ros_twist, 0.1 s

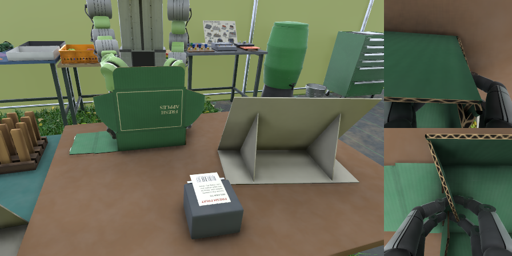R 634 -79 19, 1 0 -100, -11 99 0, 0, tips 18 2 142, 18 17 144, -18 6 142, -18 -10 143. L 615 146 16, 42 5 -90, -11 99 0, 13, tips 18 16 127, 18 -14 126, -18 -13 126, -18 15 127. Base. Camera 1495 38 486, -88 16 -45, 16 99 3

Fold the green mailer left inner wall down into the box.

right_twist: {linear: {x: -0.004, y: 0.003, z: -0.019}, angular: {x: 0.00, y: 0.00, z: 0.00}}
right_gripper: {position: 0.000}
right_thumb: {thumb_x: 0.000, thumb_y: 0.000, thumb_z: 0.000}
right_index: {index_x: 0.000, index_y: 0.000, index_z: 0.000}
right_middle: {middle_x: 0.000, middle_y: 0.000, middle_z: 0.000}
right_ring: {ring_x: 0.000, ring_y: 0.000, ring_z: 0.000}
left_twist: {linear: {x: 0.001, y: 0.001, z: -0.007}, angular: {x: 0.07, y: -0.49, z: -0.07}}
left_gripper: {position: 0.001}
left_thumb: {thumb_x: 0.000, thumb_y: 0.000, thumb_z: 0.000}
left_index: {index_x: 0.000, index_y: 0.000, index_z: 0.000}
left_middle: {middle_x: 0.000, middle_y: 0.004, middle_z: -0.009}
left_ring: {ring_x: 0.000, ring_y: -0.013, ring_z: -0.009}
cmd_vel: {linear: {x: 0.000, y: 0.000}, angular: {z: 0.00}}
